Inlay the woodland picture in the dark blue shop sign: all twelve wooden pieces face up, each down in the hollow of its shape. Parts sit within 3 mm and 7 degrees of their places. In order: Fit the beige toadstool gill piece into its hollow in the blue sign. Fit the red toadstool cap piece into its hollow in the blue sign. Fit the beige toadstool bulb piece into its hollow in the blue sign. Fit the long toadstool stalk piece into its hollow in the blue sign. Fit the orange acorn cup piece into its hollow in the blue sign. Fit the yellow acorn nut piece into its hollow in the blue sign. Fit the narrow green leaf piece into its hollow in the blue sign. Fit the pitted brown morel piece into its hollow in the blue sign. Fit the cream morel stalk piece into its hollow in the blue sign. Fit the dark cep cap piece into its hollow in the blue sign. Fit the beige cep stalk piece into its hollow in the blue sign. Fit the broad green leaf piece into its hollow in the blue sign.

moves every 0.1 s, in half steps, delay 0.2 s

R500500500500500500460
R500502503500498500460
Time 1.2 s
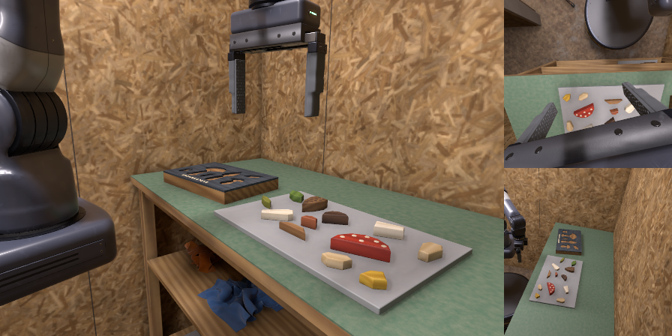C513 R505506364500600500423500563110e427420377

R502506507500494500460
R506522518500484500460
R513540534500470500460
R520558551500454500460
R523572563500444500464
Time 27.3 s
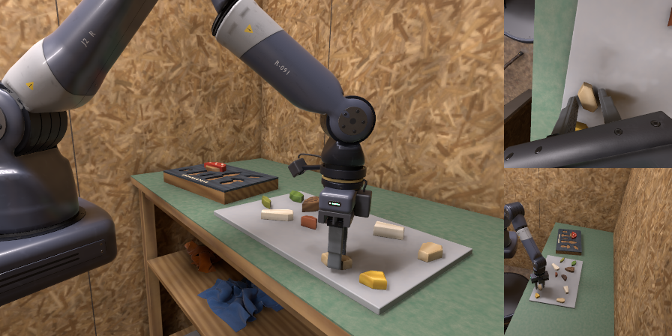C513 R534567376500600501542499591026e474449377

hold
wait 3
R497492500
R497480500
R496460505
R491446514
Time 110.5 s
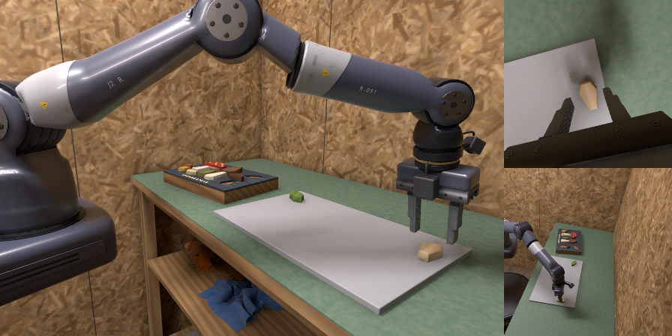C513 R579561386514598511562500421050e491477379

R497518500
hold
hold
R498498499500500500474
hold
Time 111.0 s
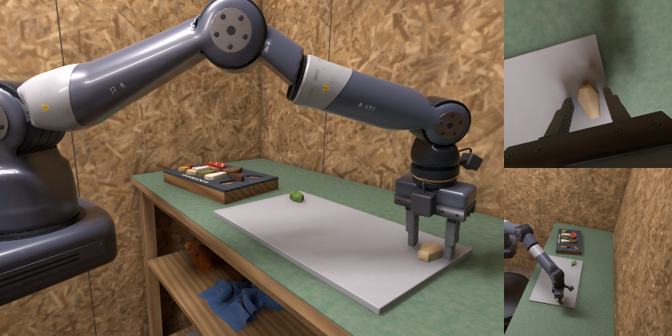C513 R578567386514598511562500422050e492479379

hold
hold
hold
hold
hold
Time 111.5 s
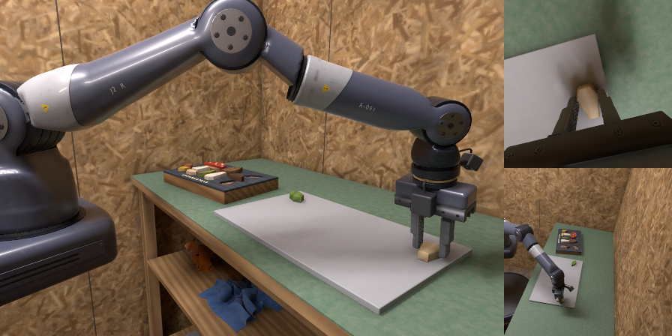C513 R578567386513598511562501422033e492479379

hold
R499490502
R499480502
R495462503500496500500
R488448508500490500500
R470450527499476502500
R449460546495456503500
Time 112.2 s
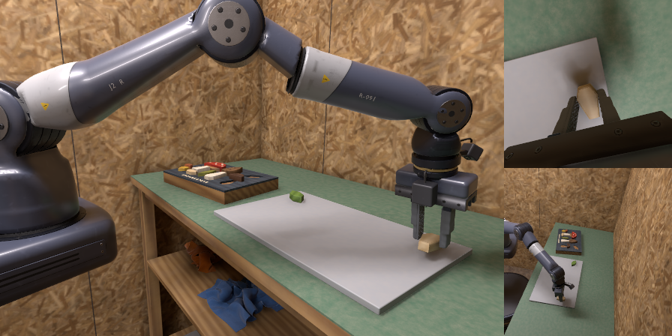C513 R578559386513598512565500424033e490475380

R430474566492438504500
R415484580493424505500
R409490585493418505500
R406490586495416503500
R406490586495414503500
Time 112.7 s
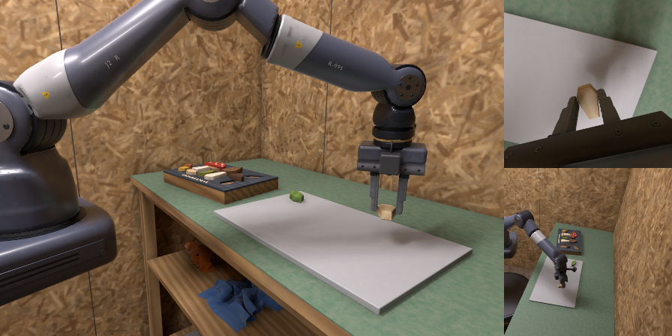C513 R558553405503599511597499474033e481459389

R407490587496414505500
R409492585496416505500
R410492584499416504500
R409492585499414504500
R409492585499416504500
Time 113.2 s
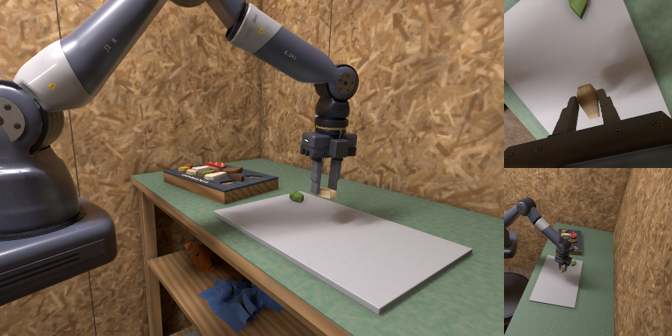C513 R533551429494600505585502553033e469448402

R409492585501416506500
R410492587502414504500
R411494585502414504500
R409496585502416507500
R411500582502418507500
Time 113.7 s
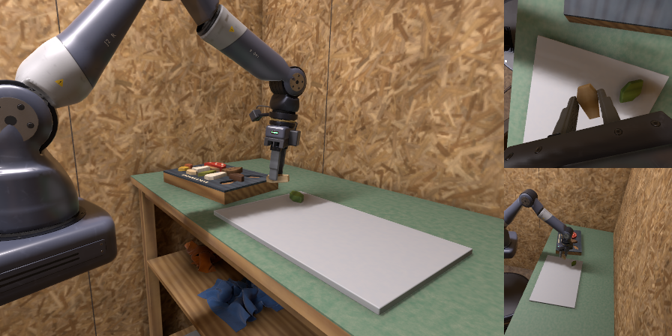C513 R508549452489599498518504598033e457443415

R411502582502416507500
R417506579502420507500
R423510574502428507500
R443512554502446507500
R462510533502464504500
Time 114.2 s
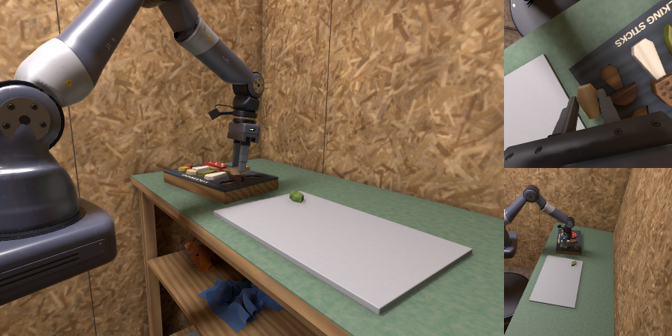C513 R484551475488599489445502584033e447444429

R482508516503482503500
R493506505502494501500
hold
hold
hold
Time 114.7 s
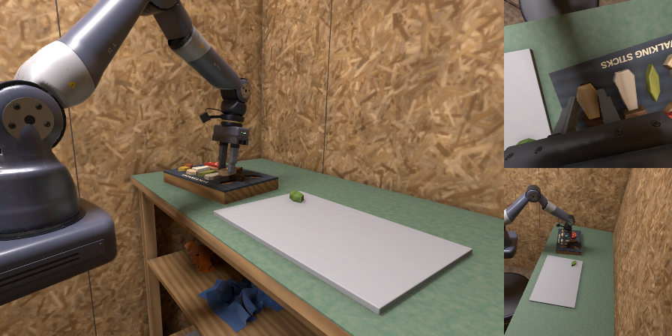C513 R479553480487598488431500573033e446446432

hold
hold
R501498496
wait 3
R501504498
R501510498
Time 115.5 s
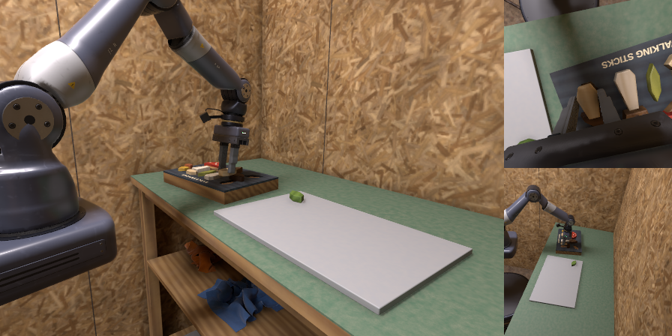C513 R479553479487598488431500573033e446446432

R501520498
R498526499
R498524499
R498516499
R500512497
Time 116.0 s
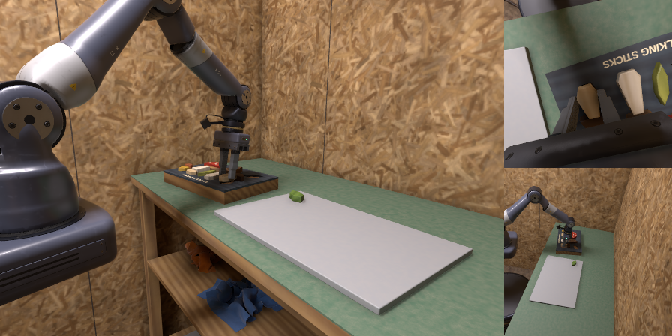C513 R479559479487598488431500573033e447448434

R500510497
hold
hold
R500502497500498500510
R500502497500498500508
hold
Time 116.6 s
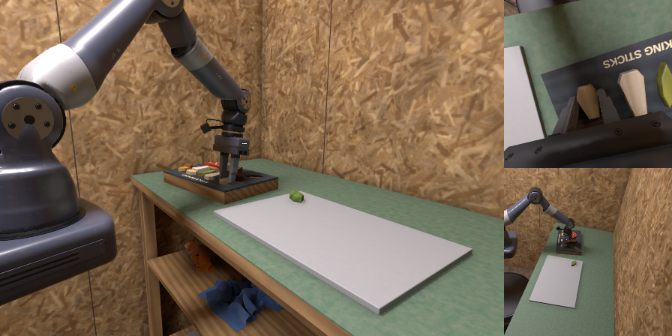C513 R479561480487598488431500573033e448449435

hold
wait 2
R501492498
R501482498
R505464497500498500500
R516452493503490500505
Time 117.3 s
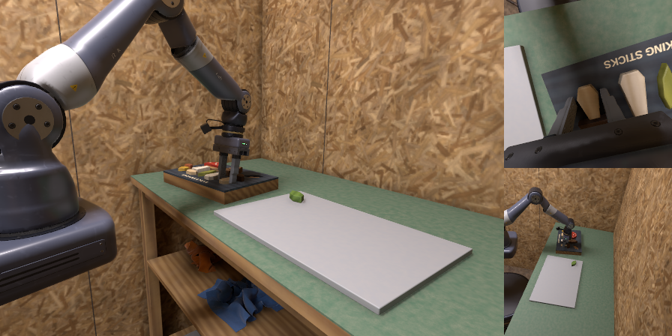C513 R480560479487598488431500572041e447449434

R545454483507472501500
R578464471513452500500
R616482461517432498500
R638496453517418496500
R642514451514414493500
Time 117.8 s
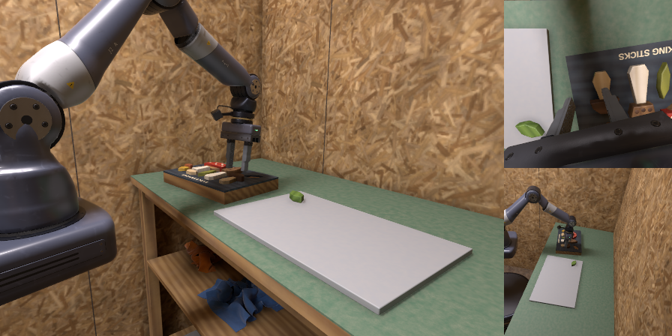C513 R493550475490599492414495550046e452446427

R631526455512420492500
R599532465508440491500
R566530477505460491500
R533524488502478494500
R509516495501492498500
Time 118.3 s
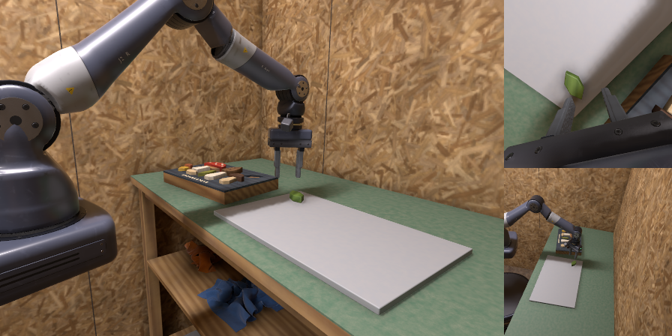C513 R526555464498600500401498484046e467457422

R500508500
hold
hold
hold
hold
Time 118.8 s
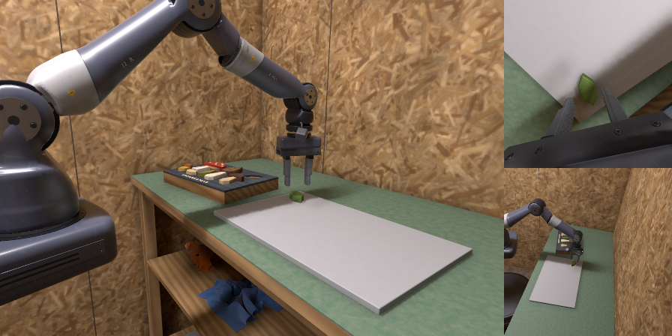C513 R529558464500600500403500477046e469458422

hold
R497498500
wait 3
R498508499
R500518500
R500530500
R498534499
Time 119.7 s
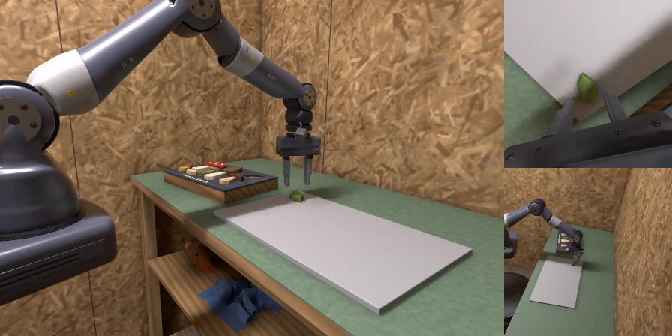C513 R529560464500600500403500478046e469459423

R498528499
R498516499
R498508499
hold
hold
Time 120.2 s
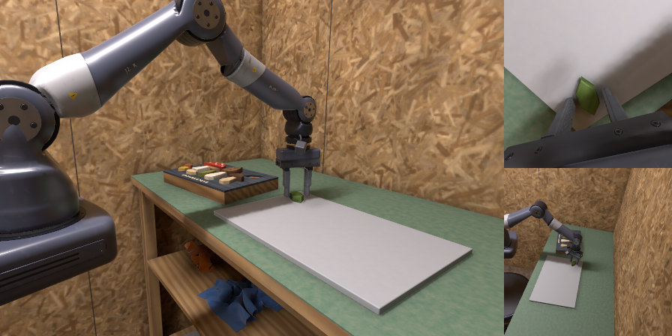C513 R529567464500600500403500478046e471463424

R498498499500500500475
hold
hold
hold
hold
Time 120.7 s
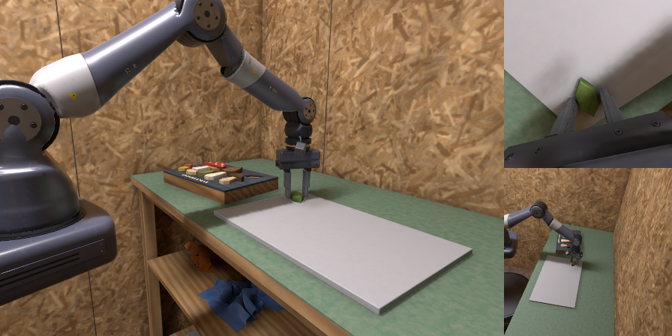C513 R529567464500600500403500478031e471463424

hold
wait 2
R500488497
R498474499
R496448502500496500500
R492430509500492500500
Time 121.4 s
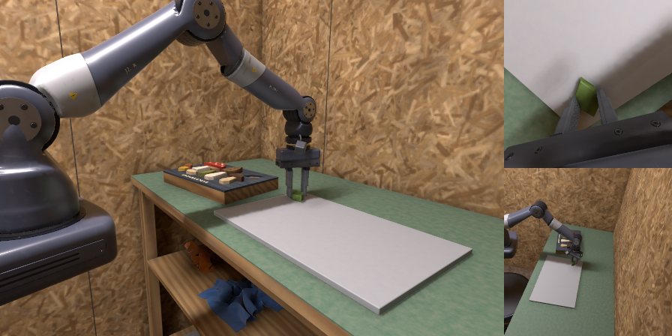C513 R529565464500600500403500478030e470461423

R480432525500478500500
R464450540500462500500
R449470559500446500500
R436488571500434500500
R431498578500428500500
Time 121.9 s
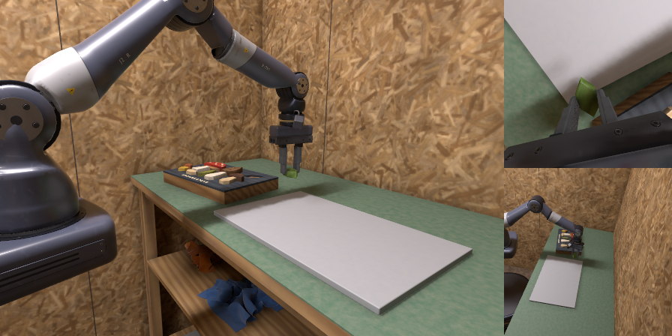C513 R521550473500600500413500451030e463454426

R432500579500426500500
R435504576500428500500
R441508568502436501500
R454512550502452501500
R470510533502468501500
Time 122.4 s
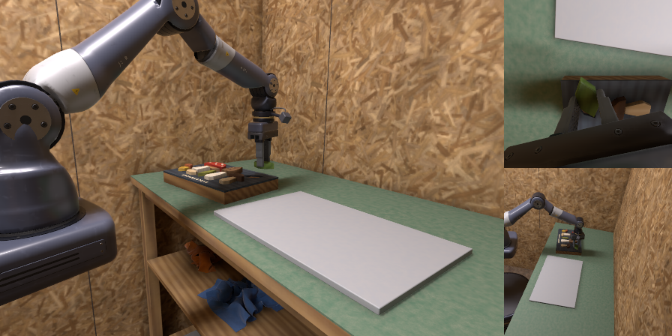C513 R503551494500600500462500407030e454456436

R484508516500484500500
R495506503500496500500
hold
hold
R500498497501500498500
